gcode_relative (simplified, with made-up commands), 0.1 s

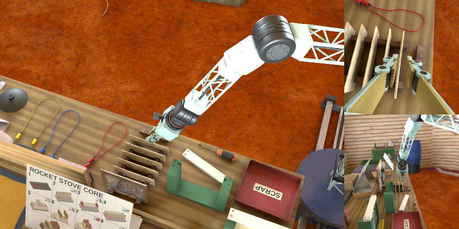R 988 414 116, 49 -2 -87, 0 -100 2, 20. Base. Camera 539 1312 1822, 20 -51 -84, -93 -36 0

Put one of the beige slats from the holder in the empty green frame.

G91 G1 X0.1 Y0.3 Z-1.8
